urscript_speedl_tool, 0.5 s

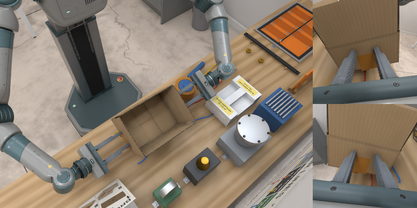R -117 919 365, 69 27 67, 56 39 -73, 44. L 101 921 534, -82 27 -50, -57 -39 72, 44. Base. Camera 1053, 1 87 50, 100 -2 0

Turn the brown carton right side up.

speedl(in_tool([-0.081, 0.025, 0.025, -0.17, -0.04, -0.54]), a=5) # right
rq_move(167) # right
speedl(in_tool([-0.081, -0.023, 0.028, 0.18, -0.03, 0.53]), a=5) # left
rq_move(168) # left
set_base([0.000, 0.000, 0.000])
